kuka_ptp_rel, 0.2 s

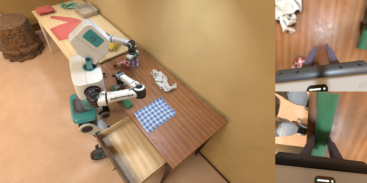R joints 96 12 -108 119 -93 73 -1, 292 -5 808, 0 0 -100, 95 31 0, 46. L joints 87 49 -80 102 -89 88 -7, 485 202 911, 9 -14 -99, -86 -51 -1, 36. Torso joints 307. Base. Camera 51 -1027 2118, 23 60 -77, 94 -33 3

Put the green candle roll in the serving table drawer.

R: PTP_REL {A1 1.27, A2 0.72, A3 1.47, A4 0.64, A5 1.83, A6 1.02, A7 -0.48}
R: GRIP(42.8)
